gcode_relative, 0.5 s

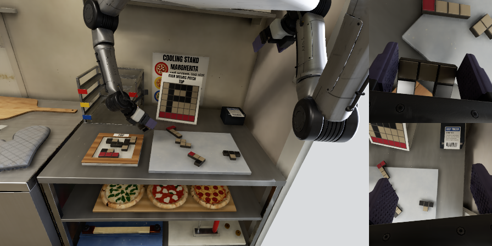R 364 37 471, 39 63 -67, 87 -49 5, 94. L 69 367 101, 73 -15 -66, -13 -99 7, 75. Base. Camera -369 -271 516, 64 60 -47, 72 -69 9

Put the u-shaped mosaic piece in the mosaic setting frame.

T2 G91 G1 X-59.0 Y31.6 Z4.7 A1.5 B6.6 C47.8 S63.6
